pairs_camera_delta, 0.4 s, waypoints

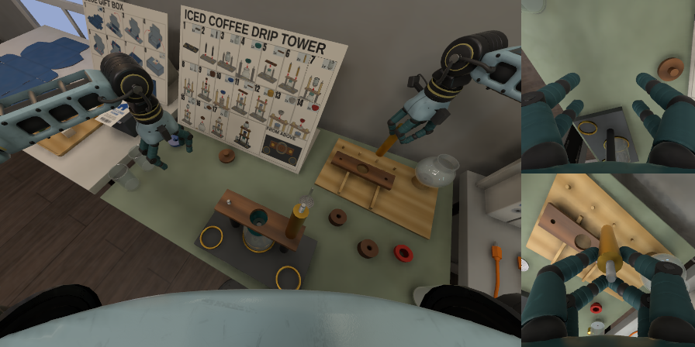R 392 -106 566, 0 52 85, 99 -11 7, 18, tips 18 -16 130, 19 18 131, -19 5 127, -19 -5 127. L -239 -56 556, 0 53 85, 71 -60 37, 62, tips 19 39 131, 19 -39 131, -19 -39 131, -19 39 131. Base. Head 0 58. Camera 1335, 0 -53 -85

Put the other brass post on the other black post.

R: position x=-107 y=+10 z=-77 rotation rx=-0.6 ry=-18.8 rz=-30.4 grip=-15 thumb thumb_x=+0 thumb_y=+23 thumb_z=-11 index index_x=+0 index_y=-38 index_z=-22 middle middle_x=+0 middle_y=-23 middle_z=-15 ring ring_x=+0 ring_y=+22 ring_z=-14 | L: position x=+0 y=+0 z=+0 grip=+1 index index_x=+0 index_y=+0 index_z=+0 middle middle_x=+0 middle_y=+0 middle_z=+0 ring ring_x=+0 ring_y=+0 ring_z=+0 | base forward=+0 left=+0 turn_left=+0.0 | head pan=-0.1 tilt=-0.1
